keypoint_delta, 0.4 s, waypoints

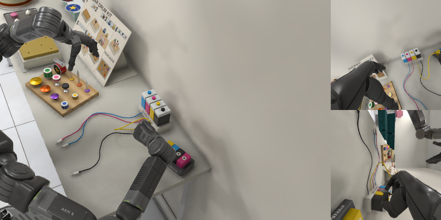R 19 1041 887, 28 64 71, -88 -12 45, 0, tips 17 36 106, 19 56 108, 6 46 62, -10 43 56, -22 42 51. L -228 798 1007, 0 100 0, -64 0 -77, 96, tips 15 12 123, 21 -106 124, 4 -106 125, -13 -107 122, -28 -104 102. Base. Camera 1160, 6 71 70, 100 -8 0

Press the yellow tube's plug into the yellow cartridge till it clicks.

R564540489517441535507441536t501511495i502490494m500500500r500500500l500500500 L500500500 B500500500
